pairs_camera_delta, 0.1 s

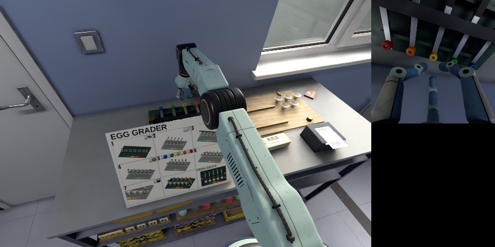R -7 -143 920, -4 55 83, -100 -9 1, 28, tips 0 -22 147, 19 11 146, -19 11 147. Base. Head -15 48. Camera 704, 0 -67 -74

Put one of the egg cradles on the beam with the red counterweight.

position x=+0 y=+0 z=+0 grip=-1 index index_x=+0 index_y=+0 index_z=+0 middle middle_x=+0 middle_y=+0 middle_z=+0 | base forward=+0 left=-4 turn_left=+0.0
